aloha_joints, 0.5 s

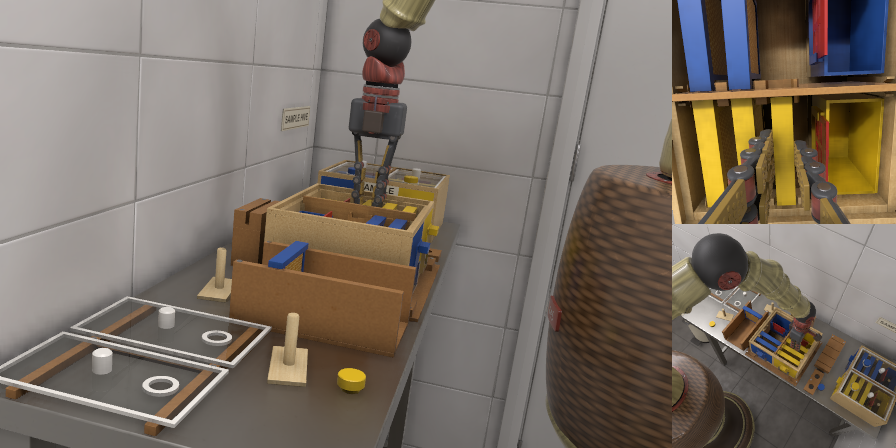R joints 37 26 34 90 0 30 -120, 481 -339 120, 0 -1 -100, 99 -11 0, 19. Torso joints 388. Base. Camera 384 802 349, 13 -96 -24, -98 -15 11
[0.645, 0.449, 0.587, 1.568, -0.006, 0.530, -2.100, 0.15, 0.388, 0.000, 0.000, 0.000]

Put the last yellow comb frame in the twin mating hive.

[0.650, 0.446, 0.584, 1.569, 0.011, 0.539, -2.119, 0.26, 0.388, 0.000, 0.000, 0.000]
